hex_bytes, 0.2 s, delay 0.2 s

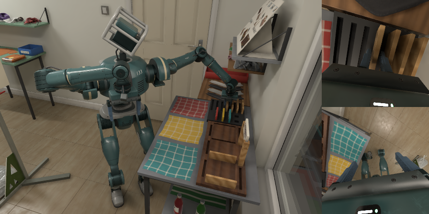R -147 528 790, 0 100 0, -91 0 -41, 110. L 515 824 1401, 11 94 33, 96 -1 -28, 25. Base. Camera 1629, 1 52 85, 100 -2 0

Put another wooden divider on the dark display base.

800800800800800800000800800800800800800C56800800800
